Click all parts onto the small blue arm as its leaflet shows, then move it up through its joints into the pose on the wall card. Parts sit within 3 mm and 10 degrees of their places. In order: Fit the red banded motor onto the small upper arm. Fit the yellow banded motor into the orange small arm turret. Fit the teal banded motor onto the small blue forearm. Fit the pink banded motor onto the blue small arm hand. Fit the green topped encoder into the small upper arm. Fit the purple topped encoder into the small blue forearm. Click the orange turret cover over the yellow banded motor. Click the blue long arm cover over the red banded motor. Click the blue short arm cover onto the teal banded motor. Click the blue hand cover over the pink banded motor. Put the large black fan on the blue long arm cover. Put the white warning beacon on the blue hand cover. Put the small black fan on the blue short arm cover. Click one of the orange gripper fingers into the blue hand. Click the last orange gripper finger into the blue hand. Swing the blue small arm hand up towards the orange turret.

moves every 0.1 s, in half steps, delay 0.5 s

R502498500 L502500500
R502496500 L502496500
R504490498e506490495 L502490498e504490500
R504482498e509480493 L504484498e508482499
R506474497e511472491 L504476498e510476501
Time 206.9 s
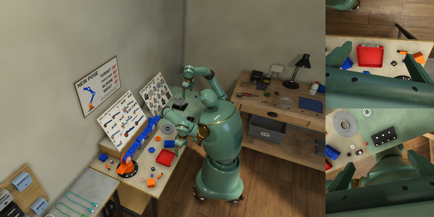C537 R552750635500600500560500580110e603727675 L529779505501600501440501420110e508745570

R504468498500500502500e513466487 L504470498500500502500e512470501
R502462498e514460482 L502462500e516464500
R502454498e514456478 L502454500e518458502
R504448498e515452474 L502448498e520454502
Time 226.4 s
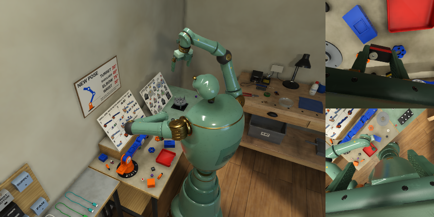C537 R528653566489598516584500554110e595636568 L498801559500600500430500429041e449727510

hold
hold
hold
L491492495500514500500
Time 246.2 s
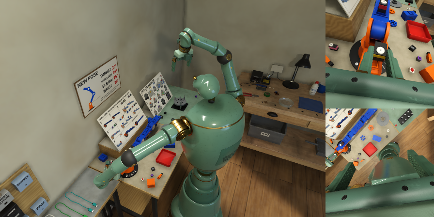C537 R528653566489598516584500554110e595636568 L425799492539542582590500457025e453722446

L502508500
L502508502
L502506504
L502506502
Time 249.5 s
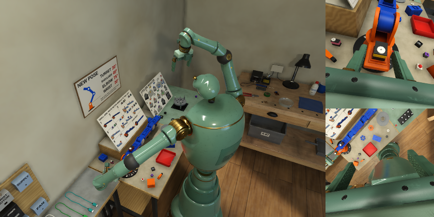C537 R528653566489598516584500554110e595636569 L422804493538544581590501457053e455730446

L550438573488462501500
L560458584488460499500
L562478590490460499500
L558490584492464501500
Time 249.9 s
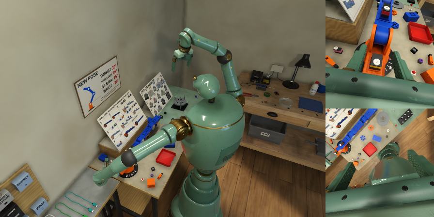C537 R528653566489598516584500554110e595636568 L425792496535545582592501460053e453708443

L543496564496474500500
L527498545498482500500
L520500538498484500500
L520500538498484500500
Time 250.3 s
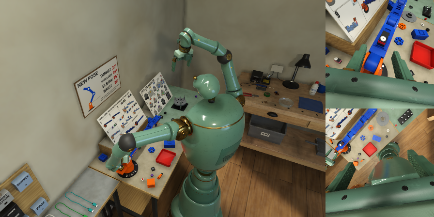C537 R528653566489598516584500554110e595636569 L436780513512552585599499487053e455687444

L519498540498486502500
L505498548498484502500
L488500556498482500500
L478502559498480500500
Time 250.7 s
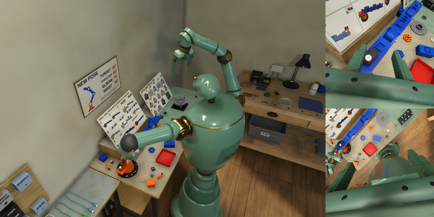C537 R528653566489598516584500554110e595636569 L444780526495555583600500506053e457691440

L481500563498480502500
L492500569498480502500
L502500574498480502500
L511500579498480502500e513652523
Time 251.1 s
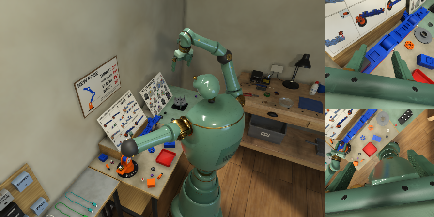C537 R528653566489598516584500554110e595636568 L446780536485556582598500518053e454698441

L530502591498478504500
L553504597500476504500
L574504590500474504500
L591510572502474504500
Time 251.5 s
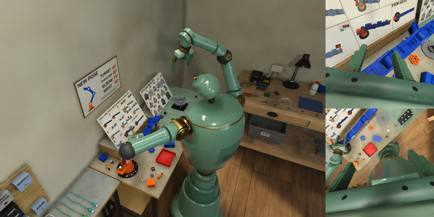C537 R528653566489598516584500554110e595636569 L443780550473556578595500532053e452716445

L602518545504472504500
L604528517504468504500
L596542493505464506500
L582554493507462507500
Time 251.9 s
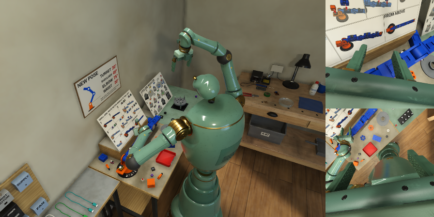C537 R528653566489598516584500554110e595636568 L452781569460556572588502547053e460753462

L565564525509460507500
L555570558509460509500
L543572576509462509500
L521570576509466509500
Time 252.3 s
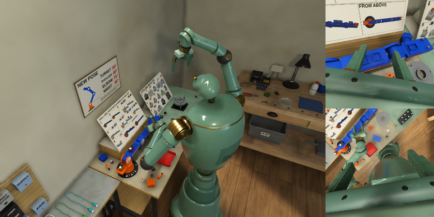C537 R528653566489598516584500554110e595636568 L473787576444555563576502565053e483776477

L479560567507476507500
L447546552504488504500
L442530537
L454516521
